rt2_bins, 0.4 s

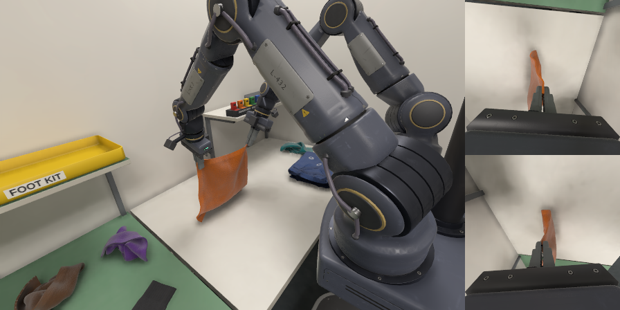R 570 -123 240, 27 35 -90, -96 8 -26, 2. L 590 133 242, 24 -19 -95, 96 -7 26, 3. Base. Camera 37 527 563, 64 -65 -41, -74 -67 -9

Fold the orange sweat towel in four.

0 105 130 102 127 130 128 245 105 130 102 128 128 128 255 128 128 128
